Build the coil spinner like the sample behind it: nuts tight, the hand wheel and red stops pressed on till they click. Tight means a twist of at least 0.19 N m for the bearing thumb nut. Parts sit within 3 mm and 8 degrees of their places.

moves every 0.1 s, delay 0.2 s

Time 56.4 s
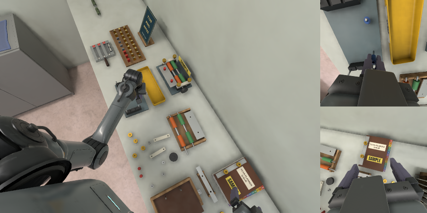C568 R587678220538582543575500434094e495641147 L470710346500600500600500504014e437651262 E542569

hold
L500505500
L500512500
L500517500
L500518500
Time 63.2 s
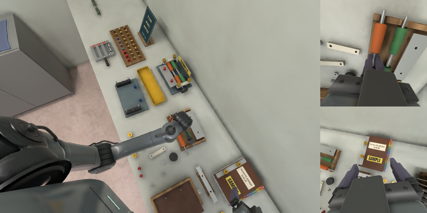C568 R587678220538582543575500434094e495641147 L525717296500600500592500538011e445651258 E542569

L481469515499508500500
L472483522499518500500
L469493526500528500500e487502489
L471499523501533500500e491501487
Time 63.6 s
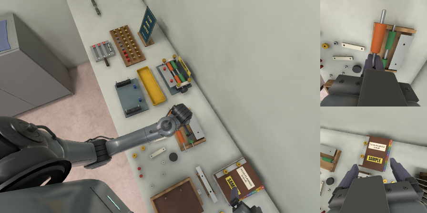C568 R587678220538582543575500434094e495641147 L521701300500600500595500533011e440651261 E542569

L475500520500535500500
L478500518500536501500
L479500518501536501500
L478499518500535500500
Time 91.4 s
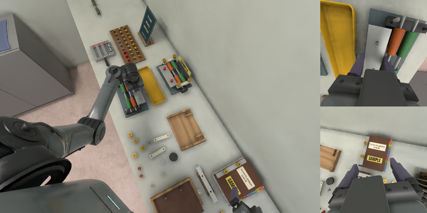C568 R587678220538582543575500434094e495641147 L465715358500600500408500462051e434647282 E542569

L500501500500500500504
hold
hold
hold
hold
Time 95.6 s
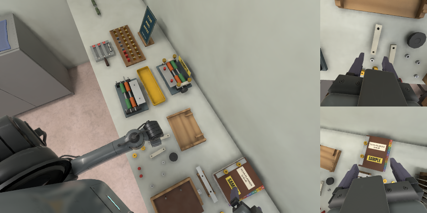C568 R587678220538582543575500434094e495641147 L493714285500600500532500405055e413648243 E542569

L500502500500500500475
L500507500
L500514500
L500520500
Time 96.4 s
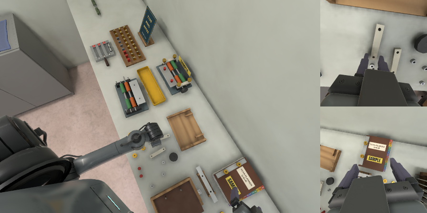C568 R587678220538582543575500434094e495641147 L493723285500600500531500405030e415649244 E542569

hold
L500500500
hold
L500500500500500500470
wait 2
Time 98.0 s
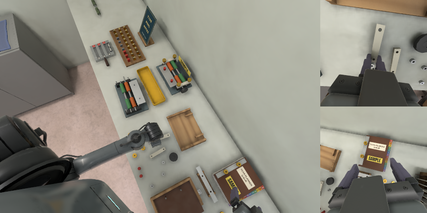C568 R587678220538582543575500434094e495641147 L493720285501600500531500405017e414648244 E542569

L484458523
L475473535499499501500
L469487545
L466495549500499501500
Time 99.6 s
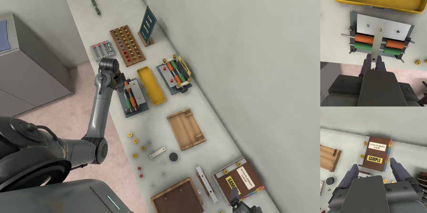C568 R587678220538582543575500434094e495641147 L443699357500600499538499407017e437651264 E542569

L482507525
L491510513
L497510505
L499506501
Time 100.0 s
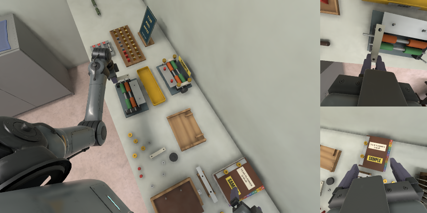C568 R587678220538582543575500434094e495641147 L433701371500600499538499407017e435648280 E542569

hold
hold
hold
hold
L500504500
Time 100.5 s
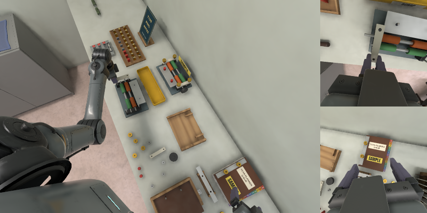C568 R587678220538582543575500434094e495641147 L432703371500600500538500407017e435648281 E542569

L500509501
L500513501
L500515500
L500513500
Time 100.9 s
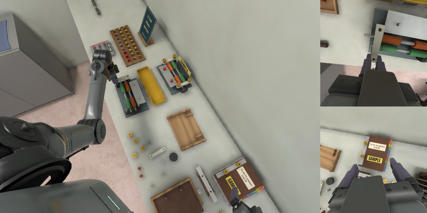C568 R587678220538582543575500434094e495641147 L432706372500600500538500407017e434647281 E542569

L500510500
L500505500
hold
hold
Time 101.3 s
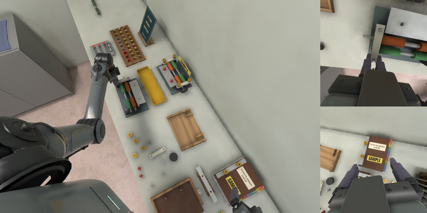C568 R587678220538582543575500434094e495641147 L432711372500600500538500407017e434647282 E542569

L500503500
L500507500
L500508500
L500507500
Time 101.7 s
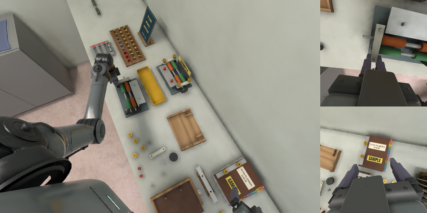C568 R587678220538582543575500434094e495641147 L432712371500600500538500407017e434647282 E542569

L500504500
hold
hold
L500501500500499501510
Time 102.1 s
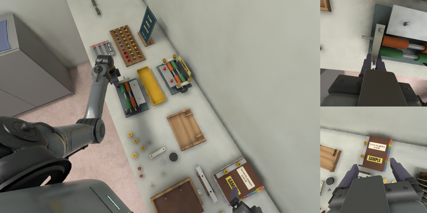C568 R587678220538582543575500434094e495641147 L432715371500600500537500407017e434647282 E542569

L500501500500499501509
hold
L500501500500500500500
hold
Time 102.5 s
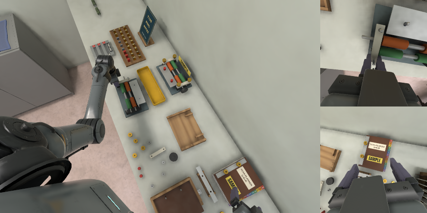C568 R587678220538582543575500434094e495641147 L432715371500600500538500407017e434647282 E542569

hold
hold
hold
L500493500500500500504
L501484500
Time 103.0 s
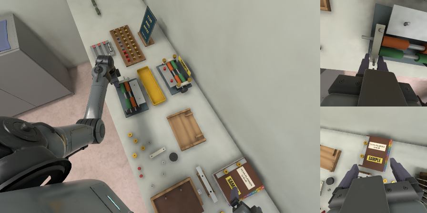C568 R587678220538582543575500434094e495641147 L432715371500600500538500407026e434647282 E542569

L502473496
L505466490
L512472477
L519482464
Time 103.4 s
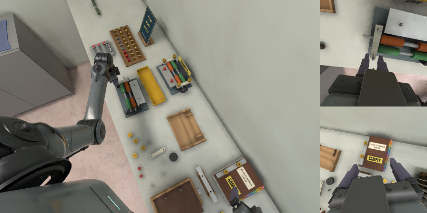C568 R587678220538582543575500434094e495641147 L433708371500600500538500407030e434648280 E542569

L523492454499499500500
L525498450499498500500
L526501449500498500500e494503452
L527501449500498500500
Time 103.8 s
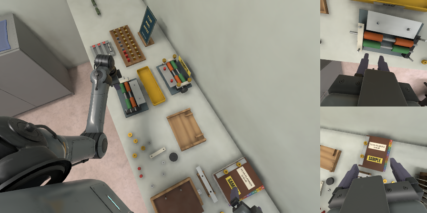C568 R587678220538582543575500434094e495641147 L440699357500600500539500408030e437651266 E542569

L526501448499498500500
L526500449499498500500
L526500449500498500500
L526500450500498499500
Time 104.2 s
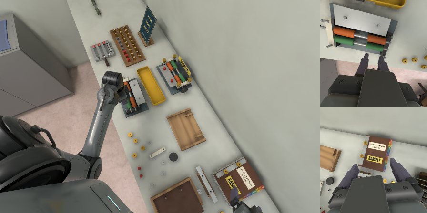C568 R587678220538582543575500434094e495641147 L452699334499600500541501409030e433651246 E542569

L526501450499498499500
L526501450499498500500
L526500450500498500500
L526500450500498500500
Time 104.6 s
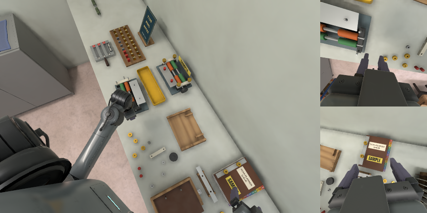C568 R587678220538582543575500434094e495641147 L463699311500600500544500410030e422647231 E542569

L527500450500498499500
L527501450499498499500
L526502450499498500500
L526505452
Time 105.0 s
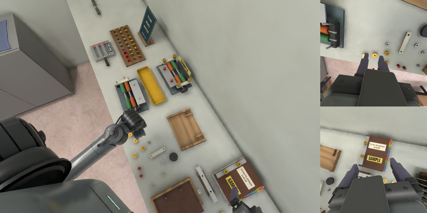C568 R587678220538582543575500434094e495641147 L475699289500600501547501412030e405643231 E542569

L521516460500499500500
L516525469
L510527481
L505525493
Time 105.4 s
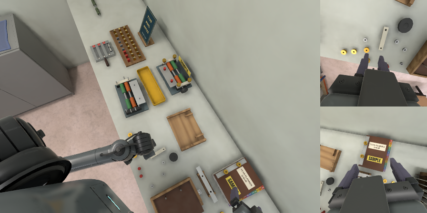C568 R587678220538582543575500434094e495641147 L486702268499600500550501413030e398643247 E542569

L502519499
L500513501
L500507501
hold
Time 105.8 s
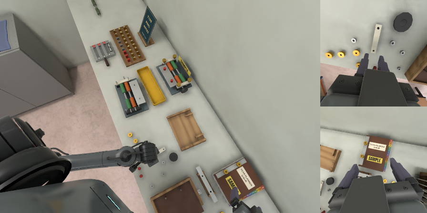C568 R587678220538582543575500434094e495641147 L489712262500600500550500413030e400644250 E542569

L500500501
hold
hold
hold
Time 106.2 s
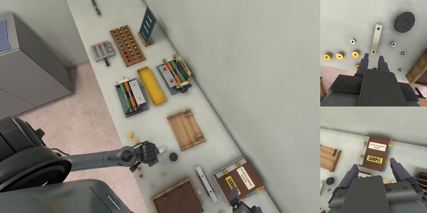C568 R587678220538582543575500434094e495641147 L489714263500600500550500413030e400644250 E542569

L500506500
L500513500
L500519500
L500522500
L500519500
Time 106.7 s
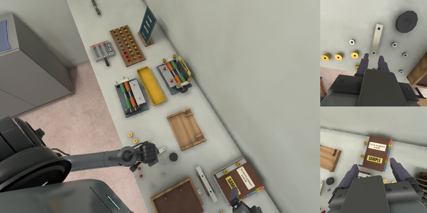C568 R587678220538582543575500434094e495641147 L489717263500600500550500413030e401644249 E542569

L500513500
hold
hold
hold
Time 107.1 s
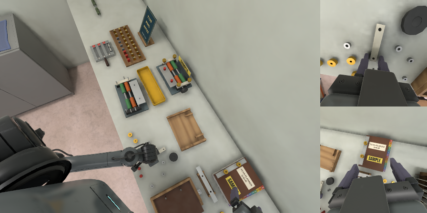C568 R587678220538582543575500434094e495641147 L488725263500600500550500413030e403645249 E542569

L500500500500500500470
hold
hold
hold
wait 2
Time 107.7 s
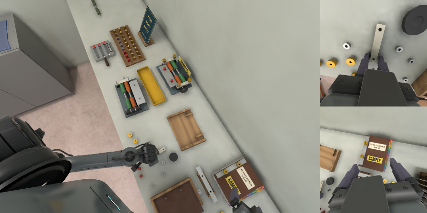C568 R587678220538582543575500434094e495641147 L488725263500600500550500413022e403645249 E542569

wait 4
L500494500
L500485500
L500471501
L498459503
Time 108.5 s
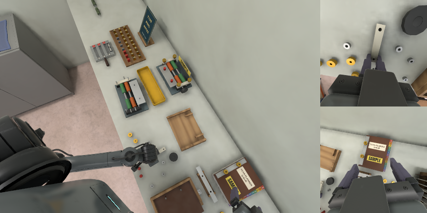C568 R587678220538582543575500434094e495641147 L489724263500600500550500413017e402645249 E542569

L494455510
L488458519500501500500
L482469532500502500500
L476483542500503500500
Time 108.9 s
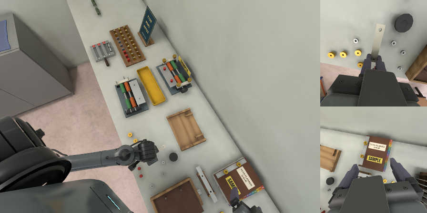C568 R587678220538582543575500434094e495641147 L487708265500600500549500413017e399643248 E542569

L472494547500503500500
L471499549501503501500
L470500551501504501500
L470500551501504500500
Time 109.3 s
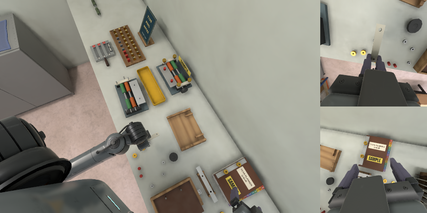C568 R587678220538582543575500434094e495641147 L478699281501600499546499411017e402642231 E542569

L471501550501503500500
L471501549501503501500
L472500548501503501500
L475501545500502500500
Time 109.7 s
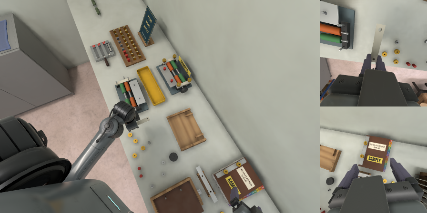C568 R587678220538582543575500434094e495641147 L464699303501600500541499409017e419645225 E542569

L481505535500501500500
L487509525
L492510514
L497509506
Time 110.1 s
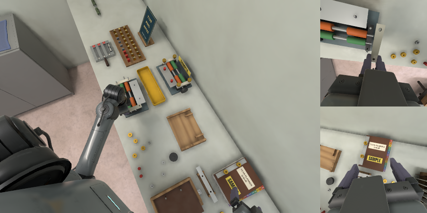C568 R587678220538582543575500434094e495641147 L454700321501600499538499408017e431649234 E542569

L500506501
hold
hold
hold
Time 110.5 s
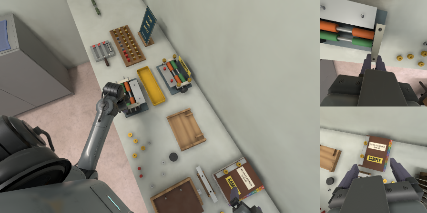C568 R587678220538582543575500434094e495641147 L451704325500600500538500408017e432650237 E542569

L500500500
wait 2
L500505500
L500509500
L500513500
L500514500
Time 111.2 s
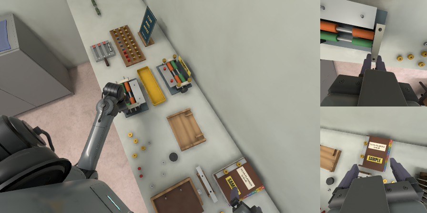C568 R587678220538582543575500434094e495641147 L451704325500600500538500408017e432650237 E542569

L500513500
L500509500
L500505500
hold
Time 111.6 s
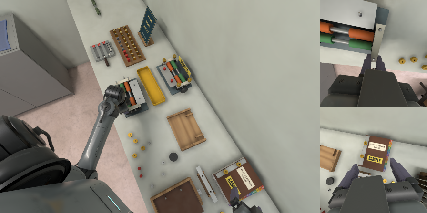C568 R587678220538582543575500434094e495641147 L451710325500600500538500408017e432650237 E542569

hold
L500503500
L500507500
L500508500
